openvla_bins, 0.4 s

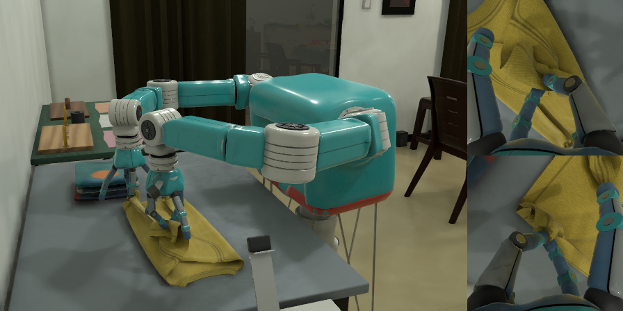R -270 97 1262, 0 95 30, 42 27 -86, 0, tips 0 -4 122, 76 0 122, 0 4 123, -75 0 122. L -143 145 1033, 1 95 30, -77 20 -60, 0, tips 0 6 123, 75 0 122, 0 -7 123, -81 0 120. Base. Camera 539, 0 -95 -31

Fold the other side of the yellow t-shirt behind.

141 134 136 128 128 128 0 128 128 128 128 128 128 128 128 128 128 128 128 146 135 140 127 96 119 0 128 128 128 128 128 128 128 128 128 128 128 128 128 128 128
